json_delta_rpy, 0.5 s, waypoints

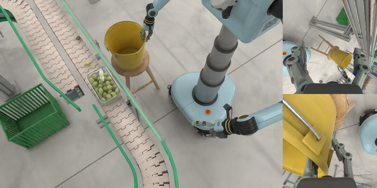R 239 -448 649, 35 11 -93, -85 44 -27, 10. L 400 293 910, 45 -50 -74, 49 -55 67, 104. Camera 760 459 2064, -18 -37 -91, -83 55 -6

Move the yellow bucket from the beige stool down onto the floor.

{"right": {"position": {"x": 1.1, "y": 3.0, "z": 25.5}, "rotation": {"roll": 0.0, "pitch": -0.1, "yaw": 1.2}, "grip": 0.00}, "left": {"position": {"x": 0.1, "y": 0.2, "z": 0.1}}}
